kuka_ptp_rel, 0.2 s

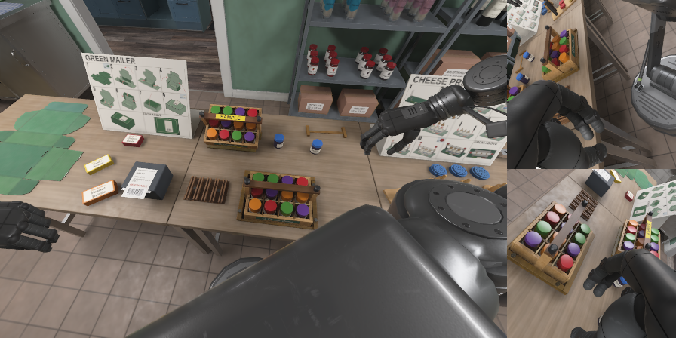R joints 72 123 -83 112 133 -67 -78, 193 -488 1061, 0 0 -100, 56 83 0, 46, tips 15 16 124, 23 77 125, 6 77 125, -10 40 66, -22 39 60. L joints 115 75 -122 105 -48 77 90, 332 319 1048, 0 0 -100, 33 94 0, 10, tips 15 -34 125, 24 -60 125, 6 -59 125, -10 -40 66, -21 -39 59. Torso joints 379. Base. Head -27 56. Camera 53 -33 1459, 50 -25 -83, -45 -89 0

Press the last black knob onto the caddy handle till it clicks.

END
